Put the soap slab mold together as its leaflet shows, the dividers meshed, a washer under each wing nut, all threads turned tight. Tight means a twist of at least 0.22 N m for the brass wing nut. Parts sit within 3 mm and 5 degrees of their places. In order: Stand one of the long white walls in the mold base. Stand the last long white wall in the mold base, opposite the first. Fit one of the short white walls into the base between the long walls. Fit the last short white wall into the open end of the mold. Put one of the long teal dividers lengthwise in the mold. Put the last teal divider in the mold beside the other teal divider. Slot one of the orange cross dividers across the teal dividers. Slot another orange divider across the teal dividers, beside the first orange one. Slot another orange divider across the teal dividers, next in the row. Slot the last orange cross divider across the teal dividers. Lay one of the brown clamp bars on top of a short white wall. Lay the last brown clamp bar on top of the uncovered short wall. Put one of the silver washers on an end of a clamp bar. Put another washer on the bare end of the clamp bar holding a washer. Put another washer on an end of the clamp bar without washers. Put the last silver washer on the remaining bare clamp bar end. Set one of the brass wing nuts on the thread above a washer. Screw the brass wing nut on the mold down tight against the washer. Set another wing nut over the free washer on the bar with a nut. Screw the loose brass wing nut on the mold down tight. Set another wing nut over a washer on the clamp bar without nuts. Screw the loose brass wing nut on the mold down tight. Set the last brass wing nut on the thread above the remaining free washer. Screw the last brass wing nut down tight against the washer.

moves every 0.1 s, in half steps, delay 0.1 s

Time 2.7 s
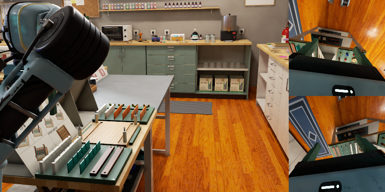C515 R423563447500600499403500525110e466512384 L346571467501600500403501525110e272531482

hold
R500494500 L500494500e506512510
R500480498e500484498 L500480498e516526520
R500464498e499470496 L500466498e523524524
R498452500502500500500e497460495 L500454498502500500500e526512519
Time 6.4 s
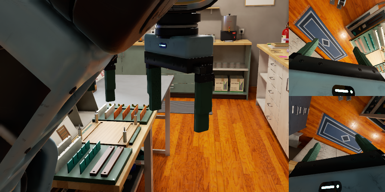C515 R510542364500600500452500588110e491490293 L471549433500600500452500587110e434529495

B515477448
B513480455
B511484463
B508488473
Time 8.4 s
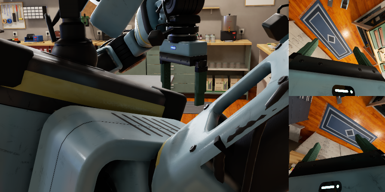C515 R560542358500600500447500585110e542489281 L518549425500600500447500585110e483529483

B550472555
B553471558
B555470560
B557469562
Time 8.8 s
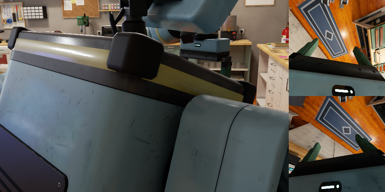C515 R585542379500600500433500574110e579489300 L532549437500600500433500574110e487529488

B559469564
B561467566
B562466568
B563466569
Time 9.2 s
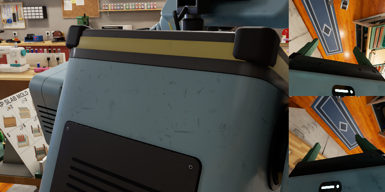C515 R609542408500600500420500560110e618489329 L545549455500600500420500560110e491529496

B565466570
B565466570
B566465571
B566465571
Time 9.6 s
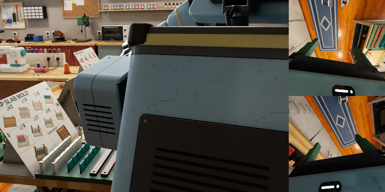C515 R628542445500600500409500541110e653489369 L555549477500600500409500541110e494529505

B565465571
B564465571
B564466570
B563467568
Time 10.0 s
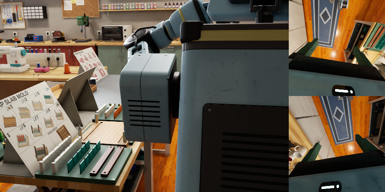C515 R638542485500600500402500520110e680489416 L561549500500600500402500520110e494529514

B562467567
B560467566
B559468564
B557469562
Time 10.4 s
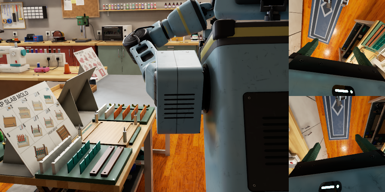C515 R640542524500600499400500500110e695489466 L561549523500600500400500500110e493529523

B555470560
B552471557
B549473554
B546474551
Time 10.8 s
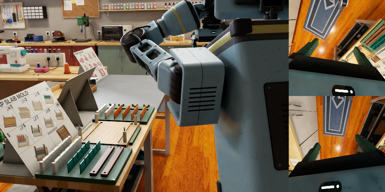C515 R634542558500600499402500482110e699489512 L557549543500600500402500482110e490529531

B544475548
B541477545
B537479541
B534481537
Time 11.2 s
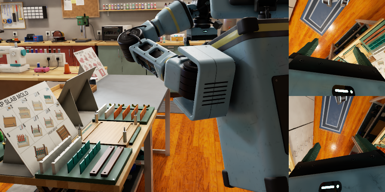C515 R626542584500600499405500468110e696489549 L551549558500600500405500468110e487529536

B531482534
B527484530
B523486526
B519489521
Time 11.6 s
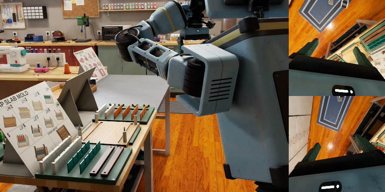C515 R618542601500600500409500458110e691489575 L546549568500600500409500458110e484529540

B515491517
B511493513
B507495509
hold
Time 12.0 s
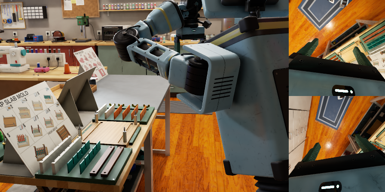C515 R613542609500600500411500454110e687489588 L543549572500600500411500454110e482529542

B502499504
B505496511
B510492522
B514489533
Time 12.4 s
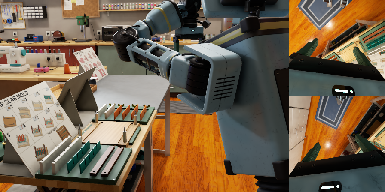C515 R611541610500600500412500452110e686489592 L542549572500600501413500452110e482529541

B518486543
B522484552
B525482560
B528480565
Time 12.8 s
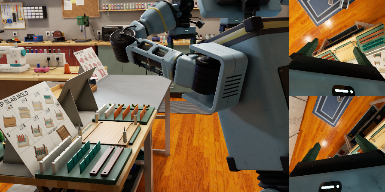C515 R597542622500600500420500440110e675489611 L534549574500600500420500440110e479529535

B530478570
B532476575
B533476578
B534476579
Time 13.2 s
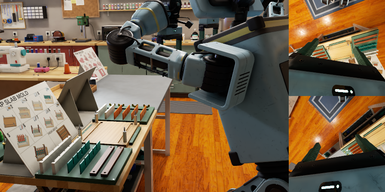C515 R572542635500600500435500424110e652489640 L521549574500600500435500424110e476529525

B533477578
B532477575
B531478572
B528479566
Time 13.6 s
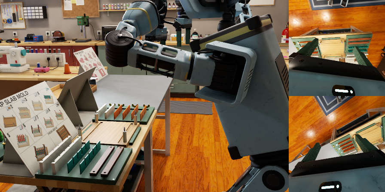C515 R543542642501600500455500411110e618489667 L508549572500600500455500411110e476529513

B525481560
B523484553
B519486545
B515489536
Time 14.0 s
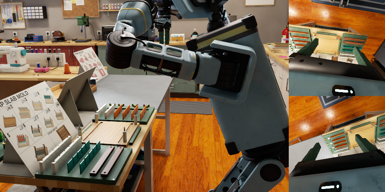C515 R520542643501600500472500404110e589489681 L498549568500600500472500404110e477529503

B510492526
B506495515
hold
hold
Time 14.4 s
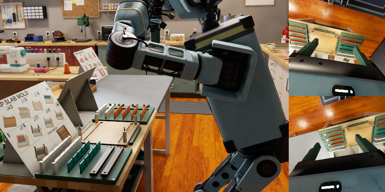C515 R511542642501600500478500402110e575489686 L495549565500600500478500402110e479529499

B500500500
B506499501
B519498502
B534497502
